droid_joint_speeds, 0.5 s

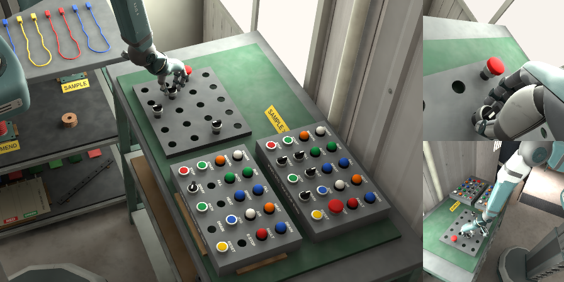R joints -10 77 92 -26 0, 607 108 64, 0 0 -100, 99 17 0, 24, tips 15 26 125, 21 64 126, 4 65 126. Torso joints 939. Camera -113 -1072 1276, 41 56 -72, 82 -58 2

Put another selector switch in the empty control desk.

[0.01, -0.14, 0.13, 0.01, -0.01, 0.93, 0.002, 0.014, -0.004, -0.002, -0.011, -0.003, 0.002, -0.008, -0.002, 0.000]
